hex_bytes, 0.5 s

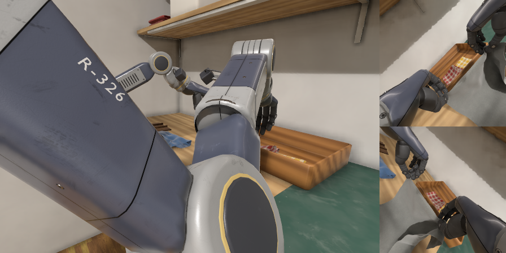R 168 157 526, 9 98 20, 43 -22 87, 0, tips 16 42 121, 21 57 124, 4 58 124, -13 55 122, -28 56 109. L 63 156 672, 21 97 7, -92 22 -31, 0, tips 16 -41 122, 21 -54 124, 4 -54 124, -13 -51 122, -27 -53 109. Base. Camera 1070, 0 27 96, 100 -1 0

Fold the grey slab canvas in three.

7848B19147C27FE7F9FE88008008008008008008008008008008008008008008007AF73A92181E7FF805FFF800800800800800800800800800800800800800800800800800800
